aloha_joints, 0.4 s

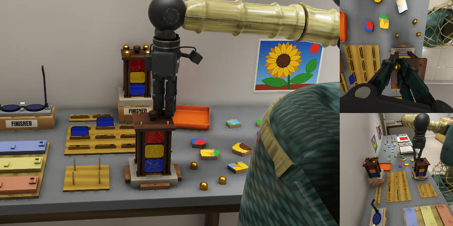R joints 104 11 96 102 105 95 -159, 584 195 975, 0 0 -100, -95 32 0, 16. Torso joints 482. Base. Camera -481 383 1426, 90 -17 -40, -17 -98 3
[1.810, 0.186, 1.669, 1.784, 1.834, 1.661, -2.769, 0.15, 0.482, 0.000, 0.000, 0.000]

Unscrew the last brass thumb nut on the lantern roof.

[1.809, 0.186, 1.670, 1.783, 1.833, 1.661, -2.786, 0.28, 0.482, 0.000, 0.000, 0.000]
